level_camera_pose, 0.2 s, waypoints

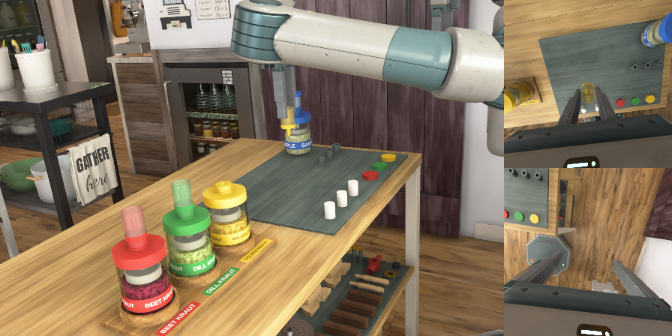R 564 255 1621, 0 100 0, 53 0 85, 128. L 57 312 1263, 0 100 1, 54 0 84, 34. Base. Camera 532, -3 34 94, 100 10 0
R641564655500600500553500585128 L514578566500600501554500584034 B500500500

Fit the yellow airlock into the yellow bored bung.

L504576548500600500554500584025
